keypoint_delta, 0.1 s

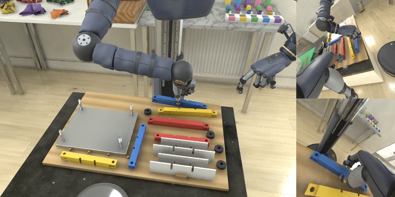R 113 597 739, 0 100 0, 29 0 96, 15, tips 15 33 124, 24 63 125, 6 63 125, -10 40 63, -21 39 57. L 365 489 670, 0 100 0, 99 0 12, 96, tips 15 12 123, 24 -105 124, 6 -106 125, -10 -40 67, -21 -39 60. Base. Camera 635, -1 62 78, 100 2 0

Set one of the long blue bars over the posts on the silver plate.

R500498500504500513496500486t503525490i498485495m499486494r500500497l501500498 L500500500t500500500i500500500m500500500r500500500l500500500
